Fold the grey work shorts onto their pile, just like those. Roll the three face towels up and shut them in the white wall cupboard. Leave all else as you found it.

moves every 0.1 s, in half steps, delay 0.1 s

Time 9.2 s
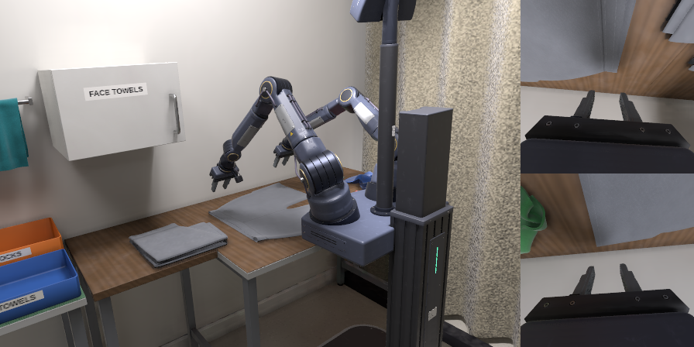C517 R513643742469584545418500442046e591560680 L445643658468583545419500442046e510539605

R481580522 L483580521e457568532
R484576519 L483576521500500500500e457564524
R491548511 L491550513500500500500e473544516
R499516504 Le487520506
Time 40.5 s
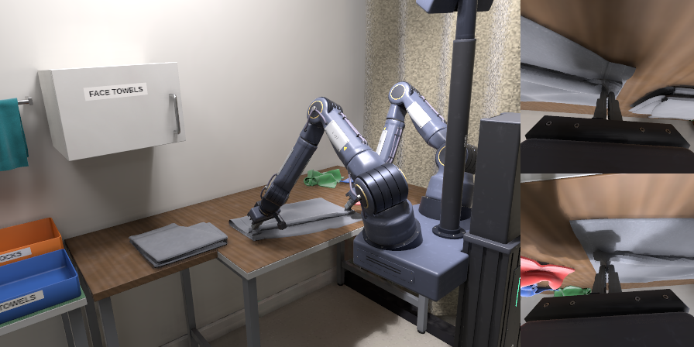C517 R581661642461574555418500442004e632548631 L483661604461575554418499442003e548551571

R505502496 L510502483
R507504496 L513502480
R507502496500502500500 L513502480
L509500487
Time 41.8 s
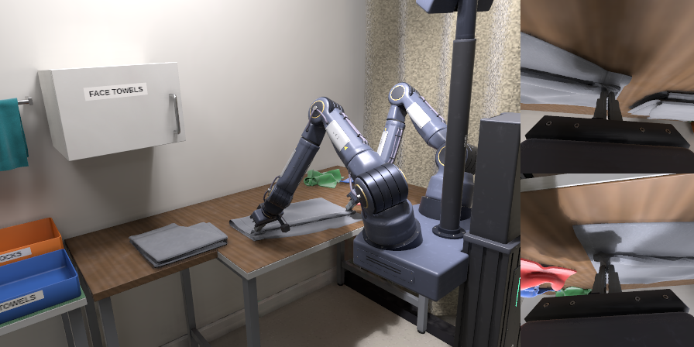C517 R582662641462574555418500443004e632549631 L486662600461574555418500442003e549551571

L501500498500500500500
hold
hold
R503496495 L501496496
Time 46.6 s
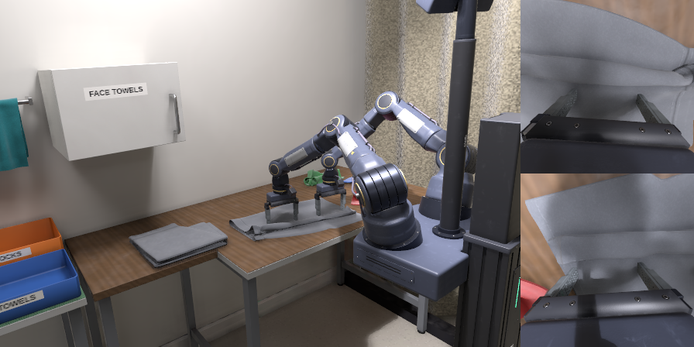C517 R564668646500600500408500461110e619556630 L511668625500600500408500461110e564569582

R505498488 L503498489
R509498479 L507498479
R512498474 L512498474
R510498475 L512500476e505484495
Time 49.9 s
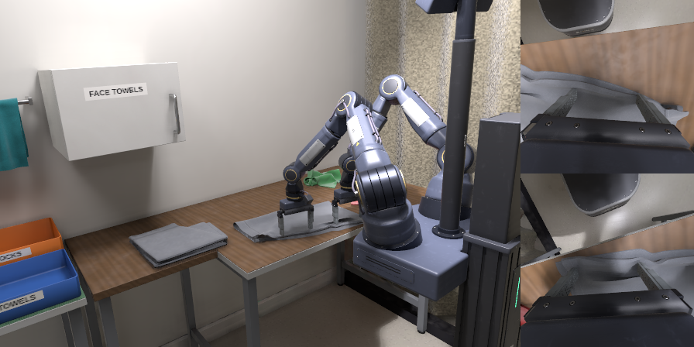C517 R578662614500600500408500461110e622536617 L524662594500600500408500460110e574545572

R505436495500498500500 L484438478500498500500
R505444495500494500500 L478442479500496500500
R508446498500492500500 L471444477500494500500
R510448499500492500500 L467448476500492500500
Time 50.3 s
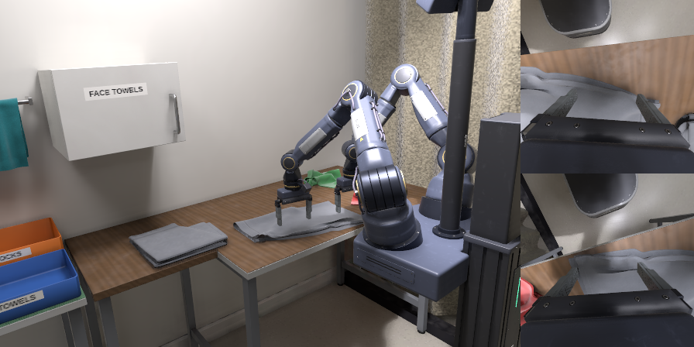C517 R579649613499600500409499458110e630529613 L520649590500600501409500459110e574538566

R513450503500490500500 L460450474500490500500
R515456502499490498500 L455454473500490500500e479482483
R518458505499490498500 L451458472500490500500e472484483
R519460509500492500500 L444460470498490501500e469488486
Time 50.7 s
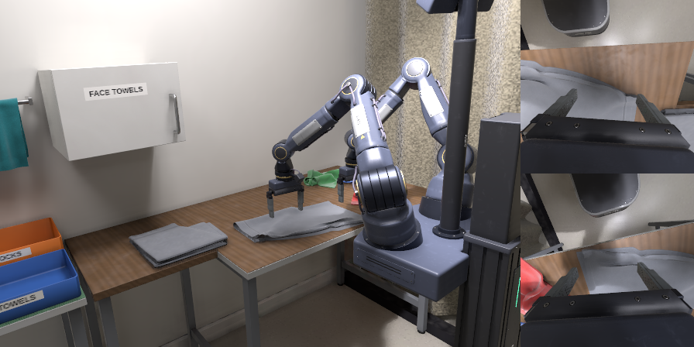C517 R582639614500600500412500452110e639525611 L511639585500600501412500453110e570534562

R522462511500492500500 L438462469498490501500
R522468511500492500500 L440466471500492500500
R514480507500494500500 L459480480
L485492492501498502500
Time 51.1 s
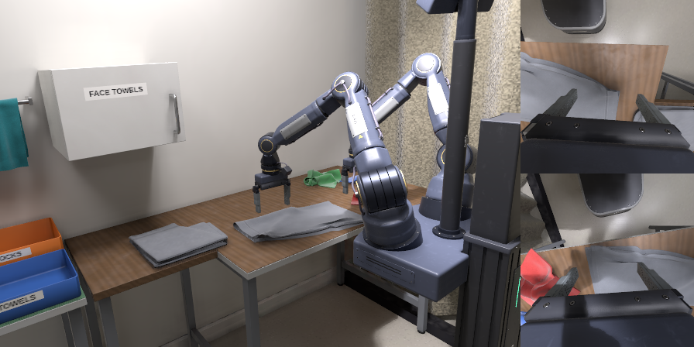C517 R586632616500600500415500447110e646522609 L499632579500600500415500447110e563533560

hold
hold
hold
B499505494
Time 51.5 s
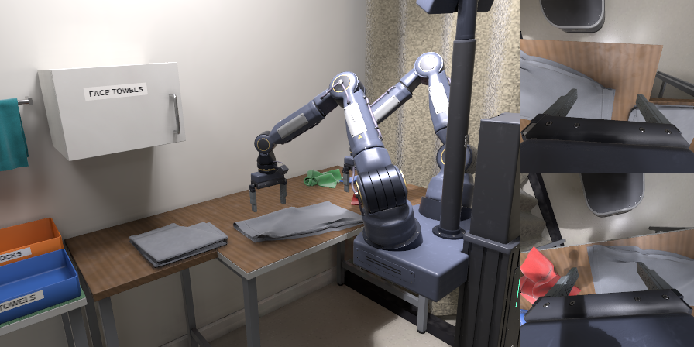C517 R586632616500600500415500447110e646522609 L499632578499600500415499447110e564533560

B498513484
B497522471
B496531460
B495539450
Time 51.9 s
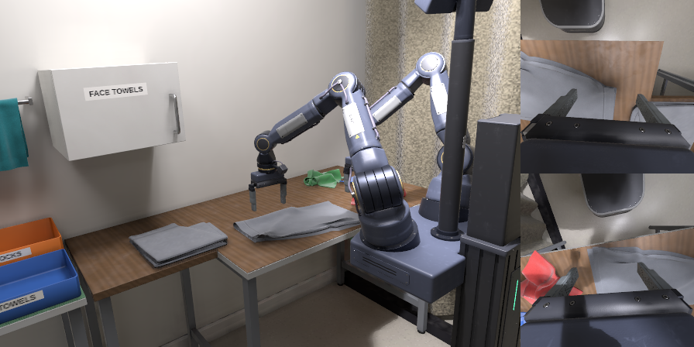C517 R587632614500600500412499452110e646522601 L498632581499600500412499452110e561533559

B494547441
B493553432
B493559425
B493562421
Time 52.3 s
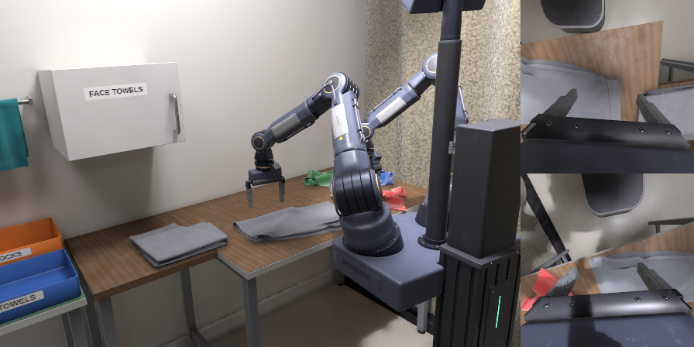C517 R589632605500600500405500468110e645523581 L496632589499600500405499468110e554533556

B494565418
B494563419
B494563420
B493561422
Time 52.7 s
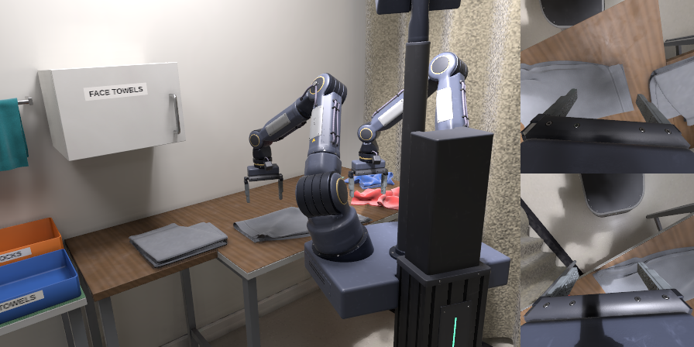C517 R590632594500600500400500491110e639523558 L495632599499600500400499491110e544533554

L499498498 B493558426
B494552433
B495546441
B495540449
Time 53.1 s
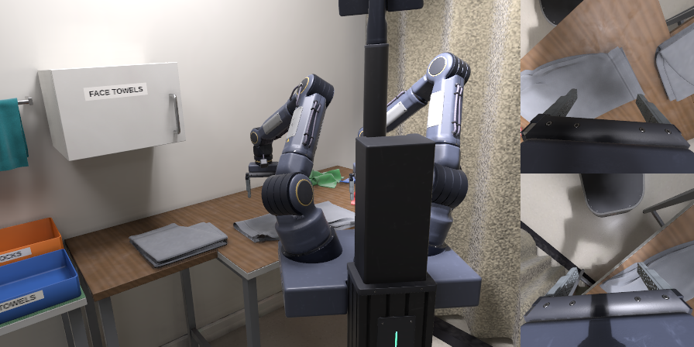C517 R588632584500600500401500511110e629523539 L496632609500600501401499511110e535533554

B495530461
B496522472
B498513483
hold
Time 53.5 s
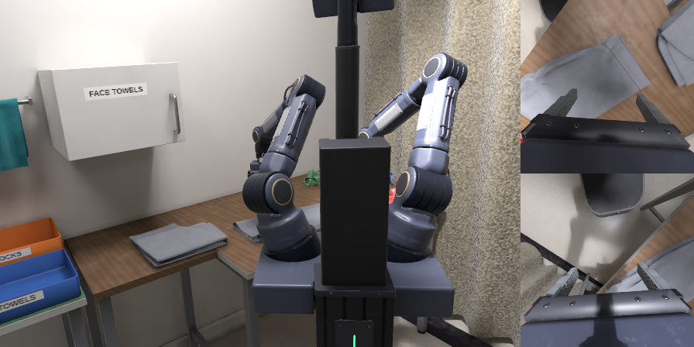C517 R586632579500600500402500522110e623523531 L498632613500600501402499522110e531533555

hold
hold
hold
hold
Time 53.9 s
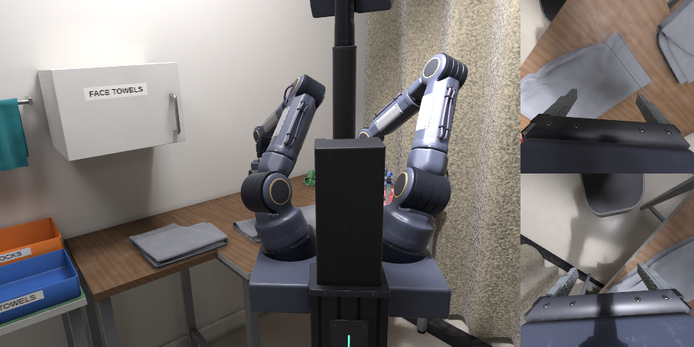C517 R587632579500600500402500522110e623523531 L498632614500600501403499522110e531533555

hold
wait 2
L503502503503502497500
L510506514507506494500
L519510526514508492500
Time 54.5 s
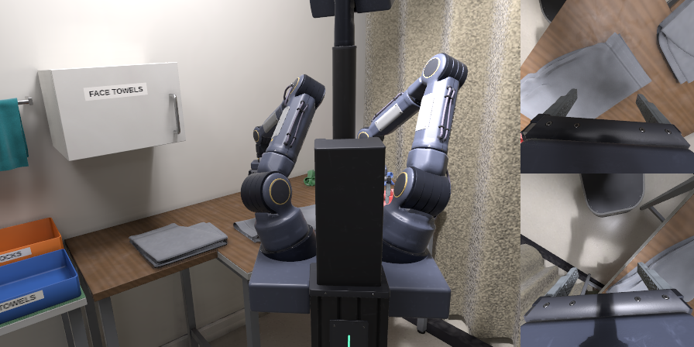C517 R587632579500600500402500522110e623522531 L499632614501600502403500523110e530532555

L527512538520512488500e490502509
L533514547525514485500e486502510
L537514558531514485500e481500513
L536508565538512486500e475498513
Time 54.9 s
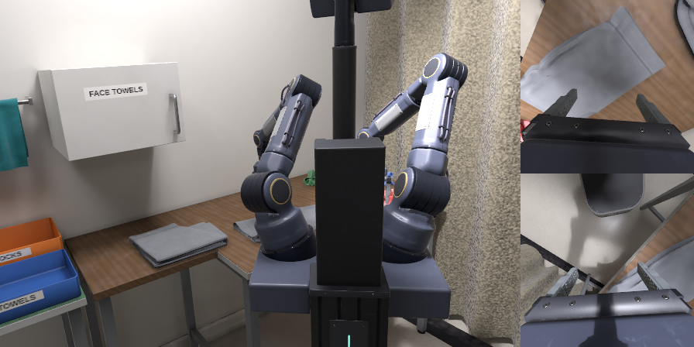C517 R587632579500600500402500522110e624523531 L505635623510598516405505532110e527532557

L531504570542510488500e471496514
L524500574545508492500e464498514
L511494572543502497500
L497494567540494504500
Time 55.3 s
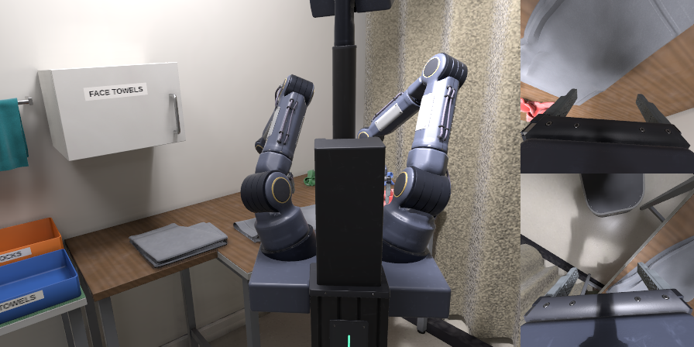C517 R587632579500600500402500522110e623523531 L510637638518589543408500539110e521532560

L482494555536488511500
L461498540527480515500e456496512
L440500524517472518500e454498513
L420502509507464519500e451498511
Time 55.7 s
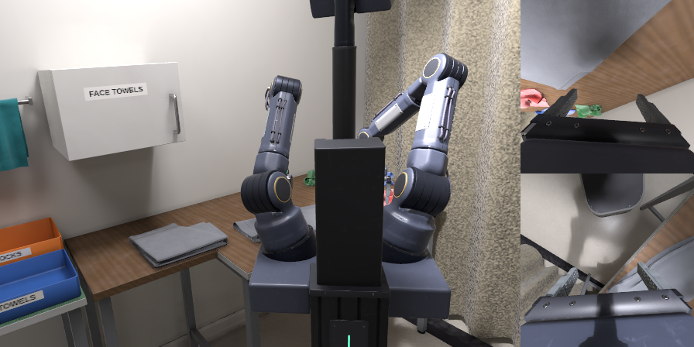C517 R587632579500600500402500522110e624523531 L505636649506578562405485528110e512531562

L401508494496458518500e451500511
L385510480487450514500e445502513
L384516463479446506500e439504512
L397520449474446497500e434506508
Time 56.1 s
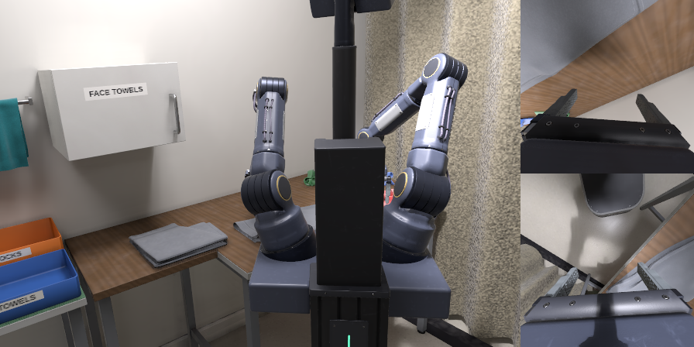C517 R586632579500600500402500522110e623522531 L484638647478580556403474498110e501531564

L413520439470448488500e429506507
L437518436468454482500e432506502
L457516435468458475500e435506499
L476510440469464471500e441508495
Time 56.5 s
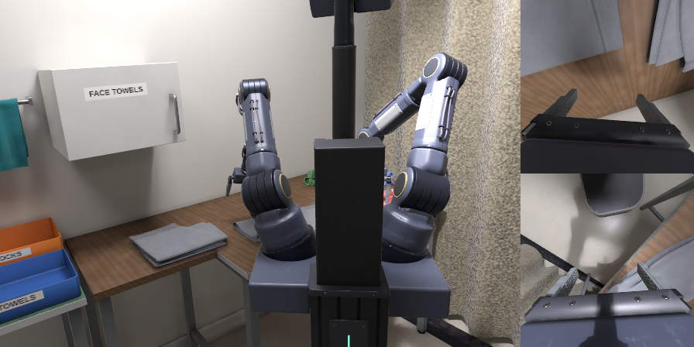C517 R586632579500600500402500522110e623523531 L468643635471591528407480469110e487532564

L492502446473472470500e447506494
L503498458478480471500e455504494
L509494464482484474500e463504493
L512492474487488476500e471504493
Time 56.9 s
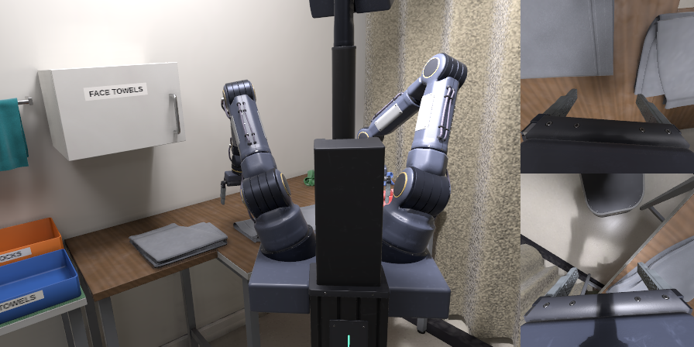C517 R586632579500600500402500522110e623522531 L467643625488599506411492454110e477533562

L511490480491492482500e480504495
L507492488494494487500
L504496493
hold
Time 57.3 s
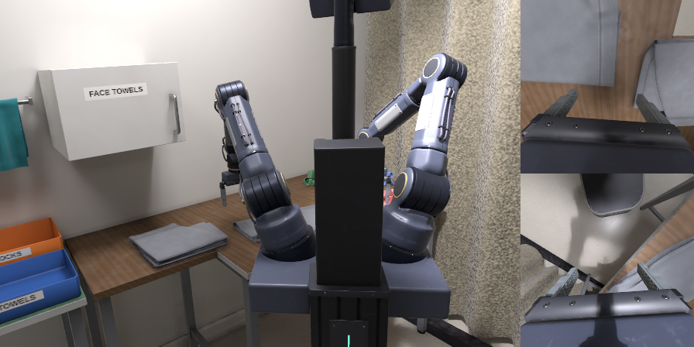C517 R586632579500600500402500522110e623523531 L468642621500600500414500449110e474533561

hold
hold
R456500499504492501460 L499498498500500500460
R411500499508484500460 L499498498500500500460
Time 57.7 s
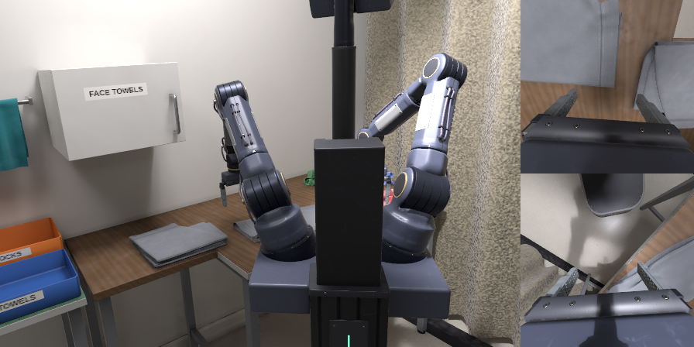C517 R584632579499600501402499520110e622523532 L469642621500600500414500449110e474533561

R388500501508480500460 L499500498500500500460
R393502502509480502460
R395504504511480501460 L501500498
R400506504511480501473 L501502498500500500460
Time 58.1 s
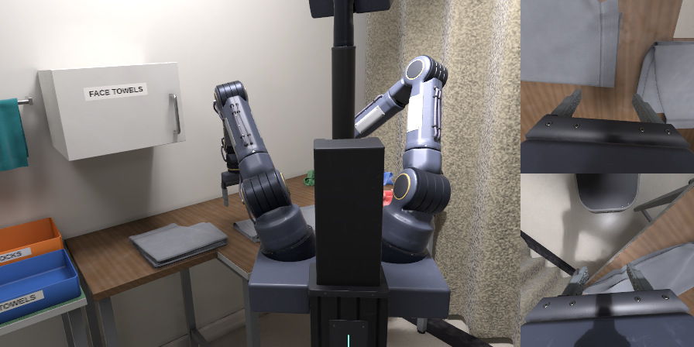C517 R561633579499600507400498506060e610524539 L468642621500600500414500449080e474533561

R402506504509480502500 L501504498500500500464
R406508507509480502500 L502504499
R408508506511480501500e442520530 L504502499
R411510508511480501500 L502504499
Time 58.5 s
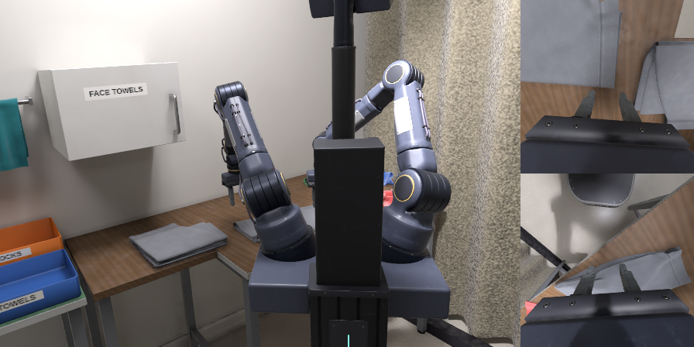C517 R541635581497599514400498492044e597527545 L469643621500600500414500449044e474534562

R413510509511480501500 L503506497
R416512510509480502500 L501506498
R420512509509480504500 L503506497
R420514511511480503500 L503506497
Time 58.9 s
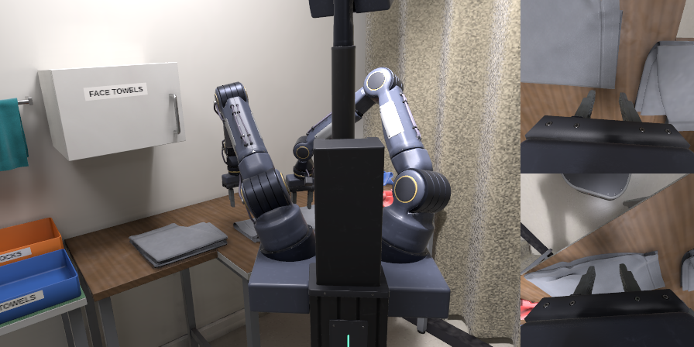C517 R523637583494598519403498477044e585532549 L469645621500600500414500449044e474534563

R423516513511480501500 L503508497
R425518514511480501500 L501508498
R427520514509480502500 L502510499
R431520514509480502500 L504510499
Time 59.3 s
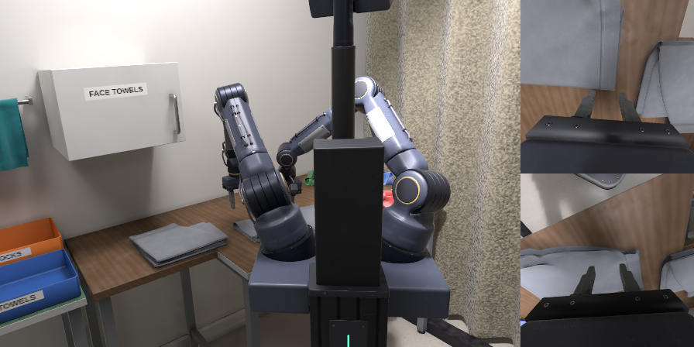C517 R507641586490596525407500464044e573538551 L469647621500600500414500449044e474535564

R434532516509482502500 L505518496
R436546517509486504500e451552517 L505528496
R440562516507486504500 L503540497
R446566517507486504500 L503544497
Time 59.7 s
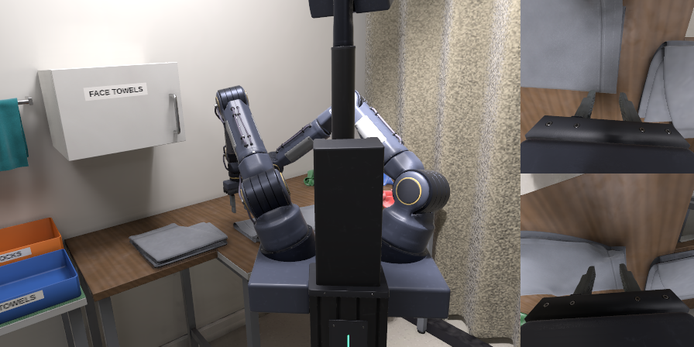C517 R493651590485595528412500453044e562548555 L470653621500600500414500449044e475538566

R468544511 L503528497
R488516501 L503508497
L503498497500500500500
L501498498
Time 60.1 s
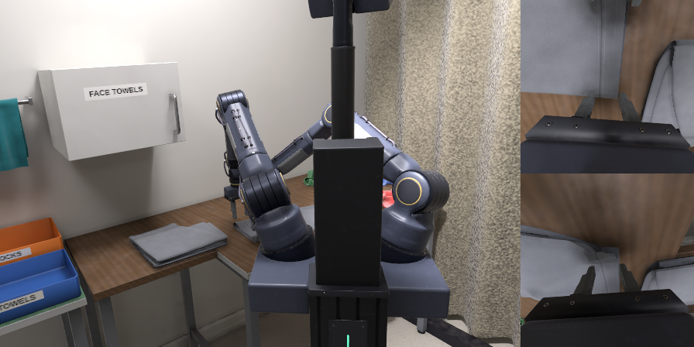C517 R489657591483594530414501450044e558553555 L470657621500600500414500449044e475540568

hold
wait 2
R504496499 L502496499
L504494499
hold
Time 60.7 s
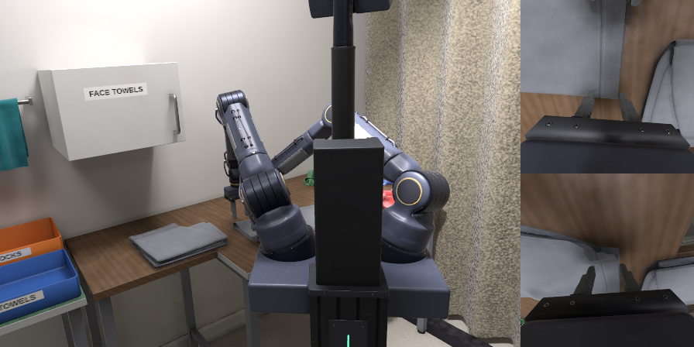C517 R489656591483594530413500450044e558553555 L470657621500600500414500449044e475540568

L501498498
hold
hold
R500510500501500502500 L501510498
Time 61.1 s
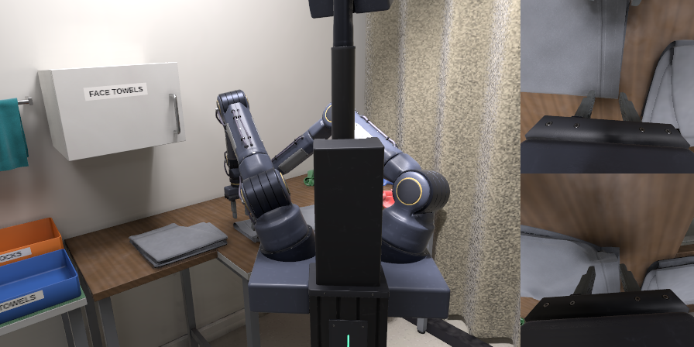C517 R489656591483594530413500450044e558553555 L470657621500600500414500449044e475540568

R499522502502498501500 L501522498
R499530504502498501500 L501530498
R497530505502500501500 L501530498500502500500
R497528505503500503500 L501530498
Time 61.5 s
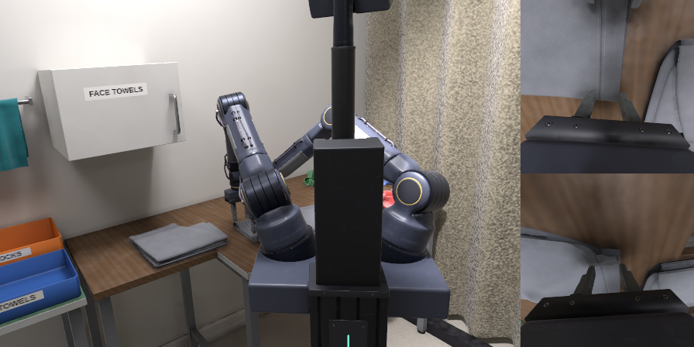C517 R489661592482594530414500449044e556556556 L470662621500600499414500450044e474544571

R497526503 L501528498
R500516500502500501500 L501516498
hold
R501498498
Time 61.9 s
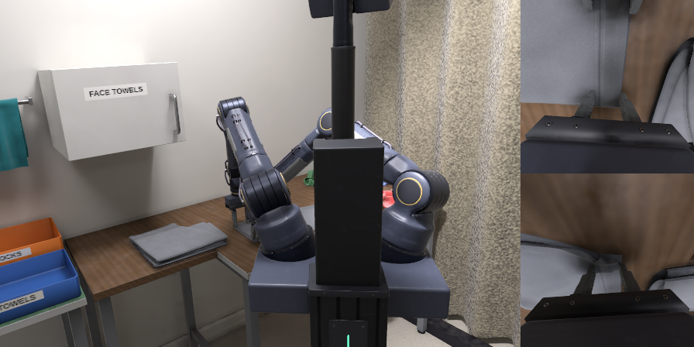C517 R488666593481593532414500449044e554558556 L470667621500600499413500450044e474546573

hold
hold
R502502499 L500502500
R500504500 L499504498
R500506500 L501506498
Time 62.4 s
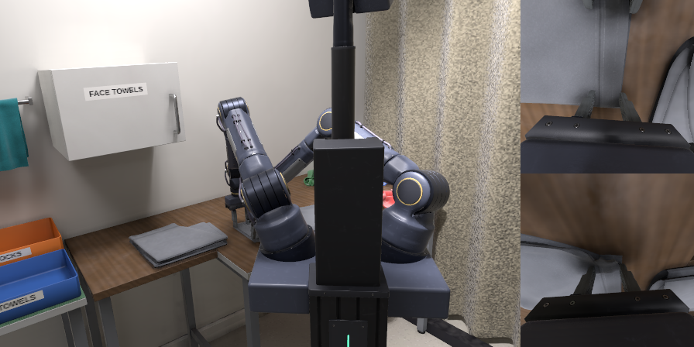C517 R488666593481593532414500449044e554558556 L470667621500600500413500450044e474547573

R500506500 L501506498
R500504500 L501506498
R500504500500500500490 L501506498500500500490
R500504500 L501504498500500500490
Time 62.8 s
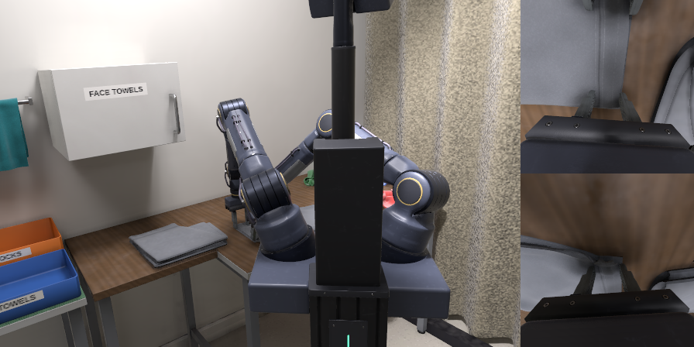C517 R488667594481593532414500449044e553559556 L470668621500600500413500450044e474547573

L501504498500500500490
R502504499
R502504499
L499506496
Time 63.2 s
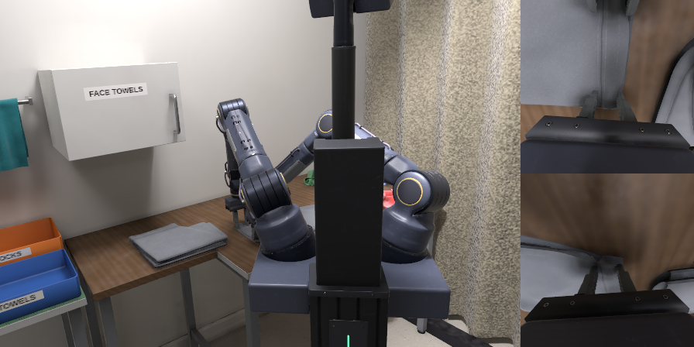C517 R488667594481593532414500449034e553560556 L470668622501600500413501450034e474548573

R499504498501500502490 L499506496499500502490
R499506498501500502490 L499504496499500502490
R499506496500500500503
L498506494
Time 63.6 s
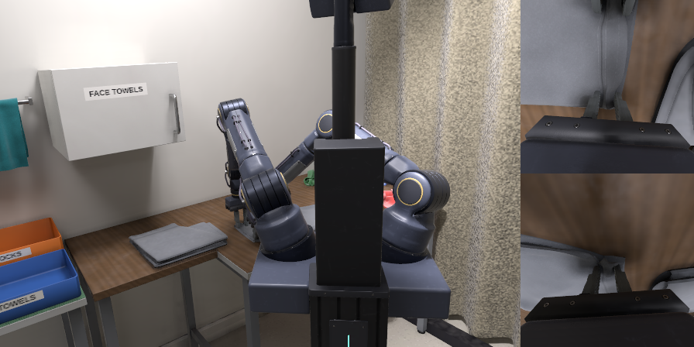C517 R488667594481593533414500450026e553560556 L470668622500600500413500450026e474548573

R501506496498498501490 L498506494498500501491
R501506498498498501490
hold
hold
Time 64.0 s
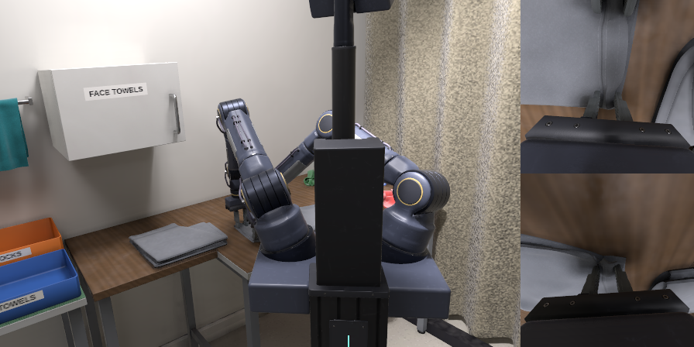C517 R487667594481593533414500449017e553560556 L470668622501600500413500450018e474548573

R501506496 L501506496
hold
R501506498500500500491 L501504496500500500491
R501506498500500500491 L501506496500500500491
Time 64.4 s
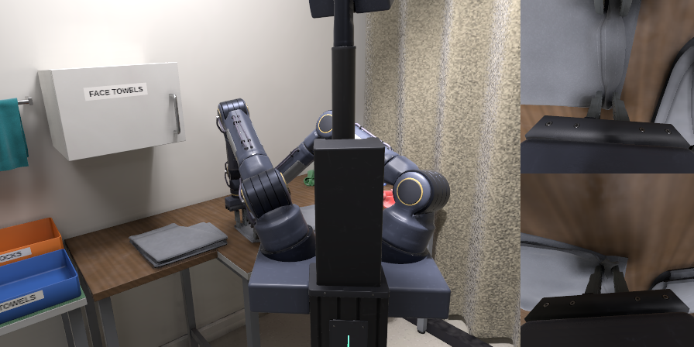C517 R487667594481593533414500449019e553560556 L470668622501600500413500450009e474548573

R501506498498500501491 L501506496500500500495
R501508498498500501492 L501504496498500501495
R503508497498500501494
R503506497500500500495 L501506496
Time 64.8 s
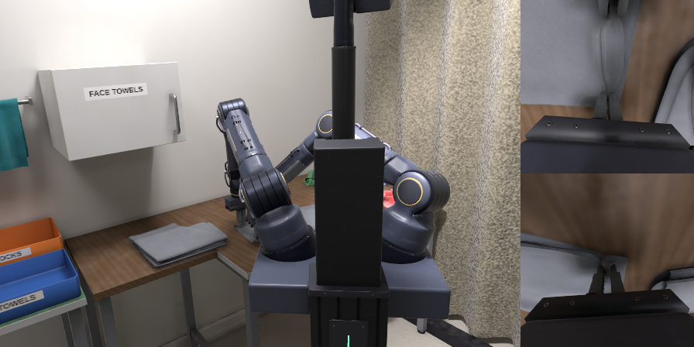C517 R487667594481593532414500449007e553560556 L470668622501600500413500450003e474548573

hold
L501506496501500502490
hold
hold
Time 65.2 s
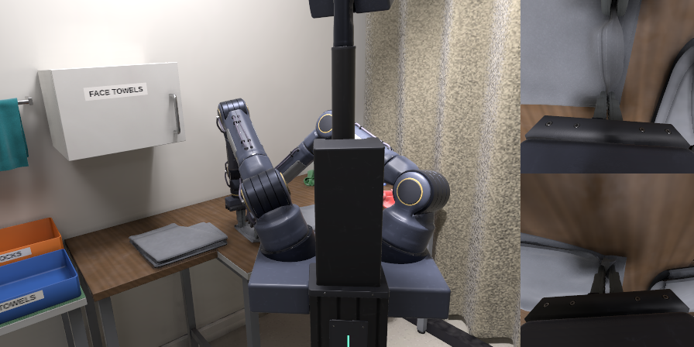C517 R487667594481593533414500449006e553560556 L470668622500600500413500450003e474547573

hold
L500504494
hold
L501506496
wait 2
R505506496497502497540 L501504496488500495500
R505504495493502496540 L501502496480498489500
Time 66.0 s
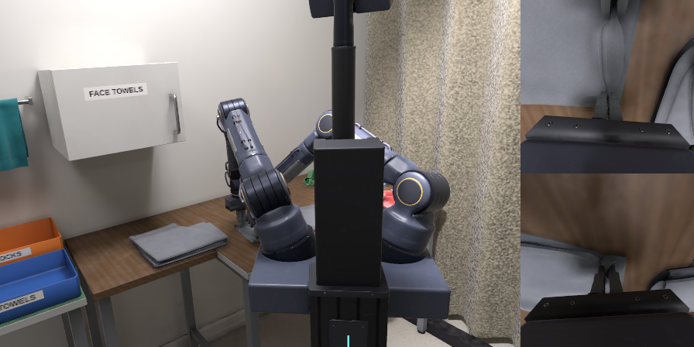C517 R487667594481593532414500449006e553560556 L470668621501600498413500450003e474548574

R505504495493502496540 L501502496483498490500
R505504495497500497540
R505502496499500498540
R503502497498500499532
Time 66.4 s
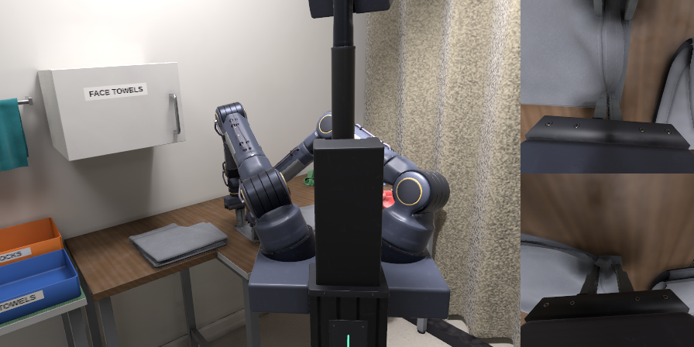C517 R487667594483594530414500450044e554561557 L470668622505599491414500449003e472551575

R501492498493500496500 L501504496493500496500
R499480496485500492500 L499502496483500490500
R495474497480500489500 L499502496478500487500
R493476498480500489500 L501502496480500489500
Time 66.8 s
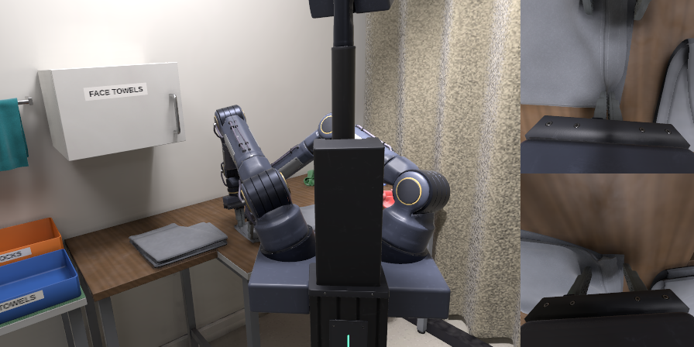C517 R487664593488597521413500450062e555564560 L470668622511598482414500449003e470555576

R493484498479502485500 L501502496486500493500
R493494496481502482500
R494500493482502480500 L501504496496500499500
R496502495484504479500
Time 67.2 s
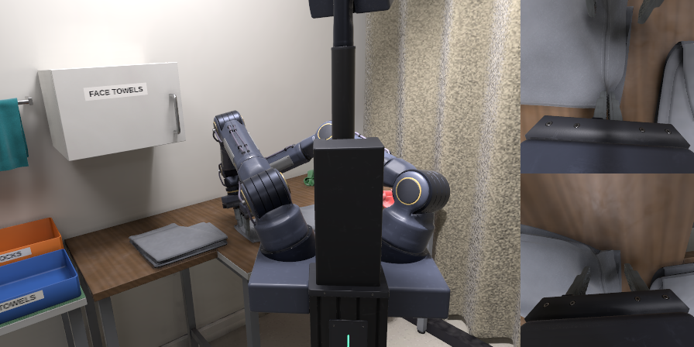C517 R485662593500600507413504451062e550572559 L470667622514596476414500449003e470558578

R499508496490502486500
R501516498 L501504496500500500500
R503526497
R502530499
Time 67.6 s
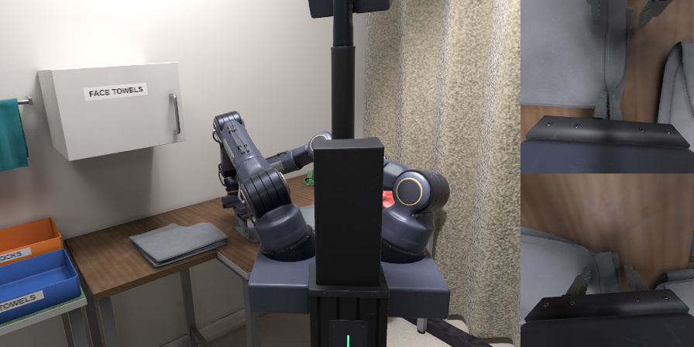C517 R485666593507600503413507451062e546578558 L470667622514596476414500449003e469558578

R501522498
hold
R501500498
hold
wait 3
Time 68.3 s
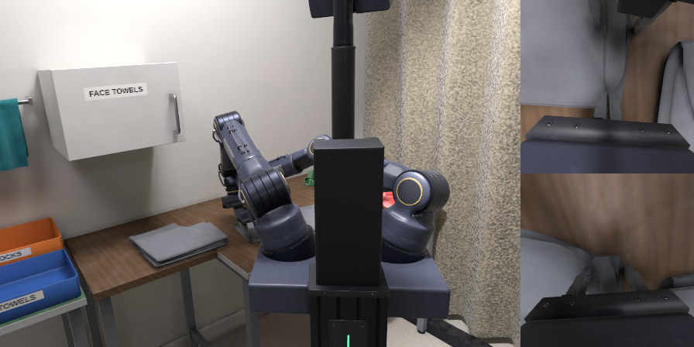C517 R485669593507600503413507451062e546580558 L470667622514596476414500449003e469558578

R502504499
R502506499
hold
hold
hold
R501506498500502500493
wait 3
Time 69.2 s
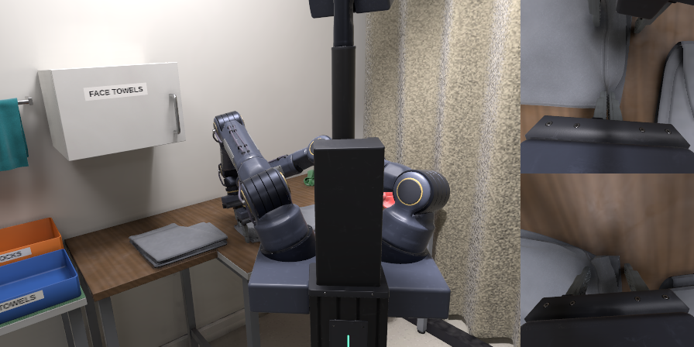C517 R485669593507600503413507452061e545580558 L470668622514596476414500449003e469559578

hold
R501506498501500502497
hold
R501506498
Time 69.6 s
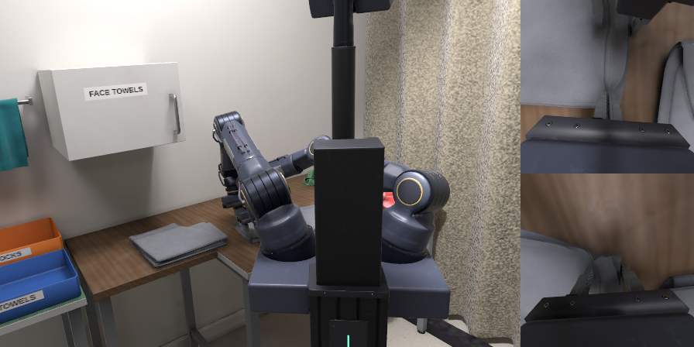C517 R485669593507600504413507452053e546580558 L470668622514596476414500449003e469559578

R501506498500500500492
hold
R501506496500498500493
R501506496499498498500
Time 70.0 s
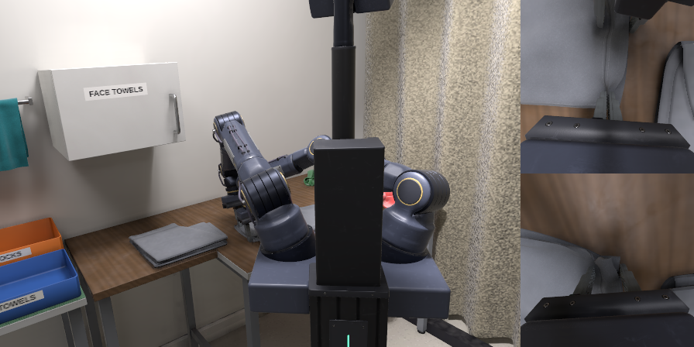C517 R485669593507600504413509452040e545580558 L470668622514596476414500449003e469559578

R498508494499500498492
R498506494499500498500
R500508494501500498493
R501508496501500498500
